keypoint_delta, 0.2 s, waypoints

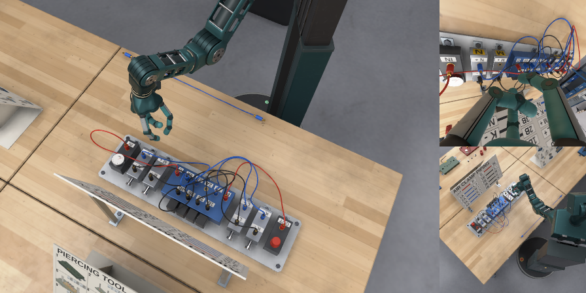R -165 1057 568, 28 85 -44, 64 -51 -57, 30, tips 0 29 107, 17 10 153, -18 10 152. Base. Camera 1233, 2 90 44, 100 -2 0

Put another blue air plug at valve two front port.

R485501548462511528478525520t500500500i500500500m500500500 B500500500
